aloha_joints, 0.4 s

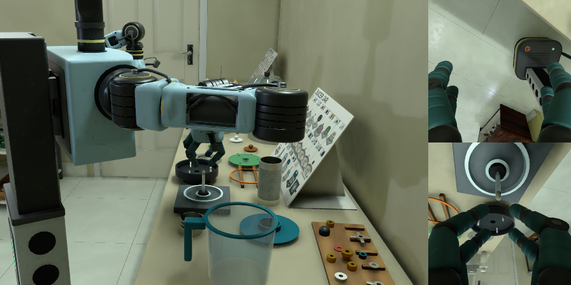R joints 91 53 -96 140 -98 61 104, 324 -43 128, 9 42 -90, -97 26 2, 24, tips 19 -20 131, 19 20 131, -19 20 131, -19 -20 131. L joints 134 105 -109 133 -81 115 -58, 293 388 218, 0 0 -100, 0 -100 0, 112, tips 19 66 131, 19 -66 131, -19 -66 131, -19 66 131. Torso joints 679. Base. Camera -199 -992 521, 48 82 -31, 87 -50 2
[2.336, 1.840, -1.897, 2.324, -1.416, 2.000, -1.020, 1.00, 0.019, 0.066, 0.131, 0.019, -0.066, 0.131, -0.019, -0.066, 0.131, -0.019, 0.066, 0.131, 1.592, 0.923, -1.671, 2.442, -1.709, 1.070, 1.813, 0.21, 0.019, -0.020, 0.131, 0.019, 0.020, 0.131, -0.019, 0.020, 0.131, -0.019, -0.020, 0.131, 0.679, 0.000, 0.000, 0.000]

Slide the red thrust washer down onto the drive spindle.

[2.336, 1.840, -1.897, 2.324, -1.416, 2.000, -1.020, 1.00, 0.019, 0.066, 0.131, 0.019, -0.066, 0.131, -0.019, -0.066, 0.131, -0.019, 0.066, 0.131, 1.597, 0.924, -1.664, 2.441, -1.695, 1.074, 1.809, 0.24, 0.019, -0.024, 0.132, 0.019, 0.024, 0.132, -0.019, 0.024, 0.132, -0.019, -0.024, 0.132, 0.679, 0.000, 0.000, 0.000]
